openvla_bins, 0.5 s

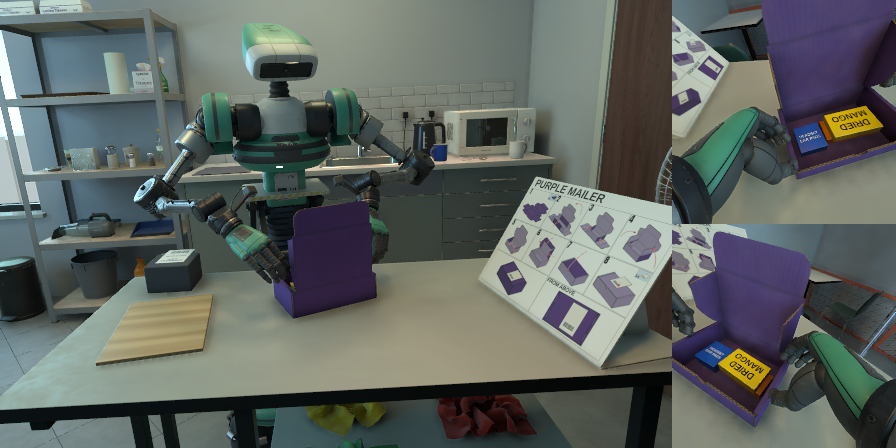R -135 108 1031, 49 79 36, 56 3 -83, 49, tips 15 15 124, 21 79 125, 4 79 125, -12 80 122, -27 82 109. L 57 86 1150, -35 93 6, -49 -24 84, 29, tips 16 -23 124, 21 -65 124, 4 -68 125, -12 -70 121, -27 -72 109. Base. Camera 456, -5 -97 -25

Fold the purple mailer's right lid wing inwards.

168 121 121 113 187 132 133 128 128 128 128 129 128 128 128 128 128 128 128 128 128 128 128 128 128 128 128 128 77 128 131 129 128 126 127 128 127 128 128 128 128 128 128 128 128 128 128
